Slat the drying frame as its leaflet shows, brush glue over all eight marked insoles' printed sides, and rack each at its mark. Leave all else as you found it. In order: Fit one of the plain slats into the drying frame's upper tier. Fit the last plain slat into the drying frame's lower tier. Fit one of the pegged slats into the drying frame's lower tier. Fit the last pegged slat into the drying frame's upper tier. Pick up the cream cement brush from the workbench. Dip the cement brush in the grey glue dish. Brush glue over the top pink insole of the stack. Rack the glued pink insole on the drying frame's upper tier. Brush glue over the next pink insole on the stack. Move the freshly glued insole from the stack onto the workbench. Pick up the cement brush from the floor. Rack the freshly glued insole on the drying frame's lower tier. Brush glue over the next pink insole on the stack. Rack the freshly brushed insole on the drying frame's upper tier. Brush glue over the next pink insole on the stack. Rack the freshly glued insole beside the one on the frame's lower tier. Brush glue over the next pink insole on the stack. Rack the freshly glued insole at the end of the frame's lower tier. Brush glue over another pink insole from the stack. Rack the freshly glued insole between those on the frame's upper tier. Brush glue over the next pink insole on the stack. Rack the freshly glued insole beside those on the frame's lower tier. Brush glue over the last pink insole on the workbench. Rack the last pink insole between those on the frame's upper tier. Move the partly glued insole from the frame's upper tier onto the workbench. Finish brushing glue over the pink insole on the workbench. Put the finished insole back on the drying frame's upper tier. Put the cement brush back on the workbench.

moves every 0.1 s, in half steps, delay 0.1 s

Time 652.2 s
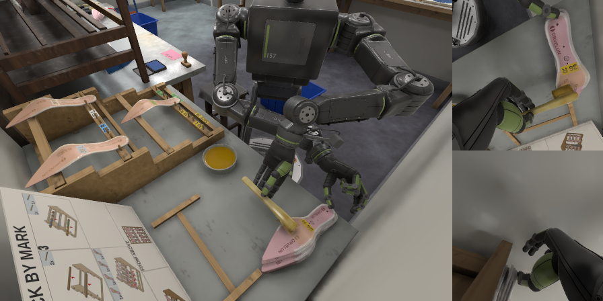C548 R575639321474527407595491471040t515519624i524574626m506574625r490540566l478539560e499611407 L521624324443533424479405475003t512461623i521445627m504442626r488442621l472435610e613584371

L510496482504500501500
L533492444508498507500
Rt510498501 L546490423511496509500
L541488432509498508500
L506496487502500501500
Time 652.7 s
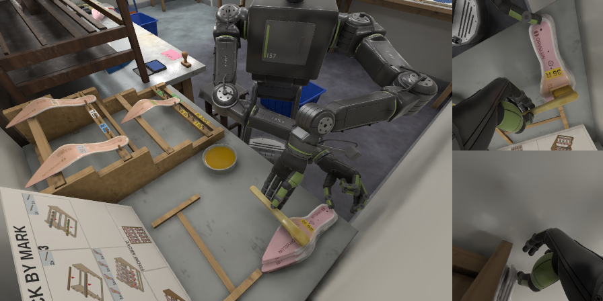C548 R575639321474527407595491471040t515519624i524574626m506574625r490540566l478539560e499611407 L529623311443535426483407468003t512461623i521445627m504442626r488442621l472435610e617583371

L471506546495502493500
Rt510499500 L450510576491502489500
L453506566492502491500
L479502508501500496500
L506498447510498498500
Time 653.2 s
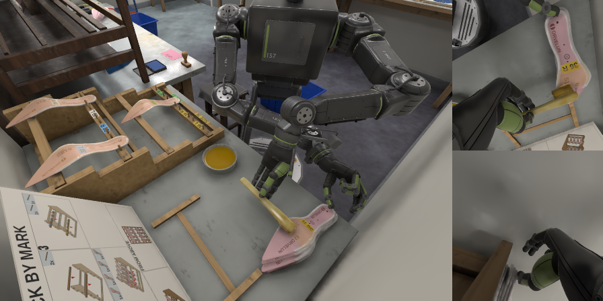C548 R575639321474527407595491471039t515520624i524574626m506574625r490540566l478539560e499611407 L521624321444536425477407473003t512461623i521445627m504442626r488442621l472435610e611583371

L521496418514496502500
Rt509498500 L519494424513496503500
L506496463
L493498505500500497500
L486500525497502497500
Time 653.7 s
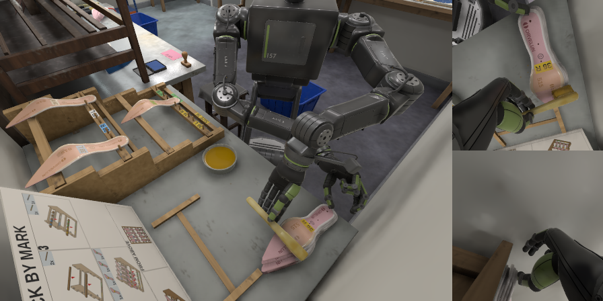C548 R575639321474527407595491470040t514519624i524574626m506574625r490540566l478539560e499611407 L524624308446542427478409464003t512461623i521445627m504442626r488442621l472435610e607582371

L486502522497502497500
L496500505500500500500
Rt509498501 L506496487
L514494478503498503500
L510496485
